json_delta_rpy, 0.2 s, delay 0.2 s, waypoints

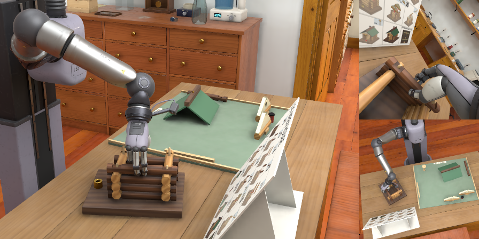R 537 -377 108, 1 0 -100, 30 -95 0, 15, tips 13 24 104, 21 52 105, 5 53 105, -9 37 47. Base. Camera 975 -1258 643, -34 86 -38, 93 37 2

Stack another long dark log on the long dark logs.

{"arm": {"position": {"x": -0.3, "y": 0.2, "z": -3.6}, "rotation": {"roll": 0.1, "pitch": -0.2, "yaw": 0.0}, "grip": 0.21, "thumb": {"thumb_x": 0.2, "thumb_y": -1.2, "thumb_z": 0.1}, "index": {"index_x": -0.1, "index_y": 1.2, "index_z": 0.0}, "middle": {"middle_x": 0.0, "middle_y": 1.2, "middle_z": 0.0}, "ring": {"ring_x": 0.0, "ring_y": 0.1, "ring_z": 0.0}}}
